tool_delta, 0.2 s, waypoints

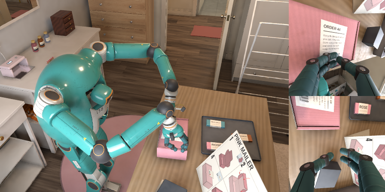R 136 891 740, 28 96 -4, 95 -29 -13, 15, tips 0 -17 146, 12 15 147, -12 16 146. L 102 960 923, -10 83 -55, -15 -56 -82, 0, tips 0 7 144, 12 -6 146, -12 -7 146. Base. Camera 1061, -1 62 78, 100 2 0

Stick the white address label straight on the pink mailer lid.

R500500499500500500499t500501499i500500499m500499499 L506487456500500500530t500519501i500481501m500484501 B500500500
